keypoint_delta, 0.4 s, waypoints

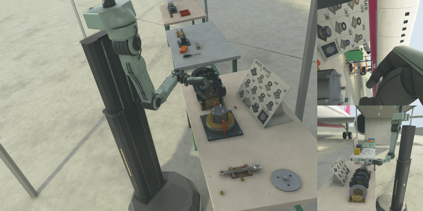R 145 931 1395, 26 55 -79, 92 -40 2, 10, tips 20 35 149, 21 77 150, 8 52 89, -13 49 80. Base. Camera 1156, -11 56 82, 98 19 0

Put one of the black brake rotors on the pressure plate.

R536448551463518511476543523t500499500i500499500m500500500r500500500 B500500500
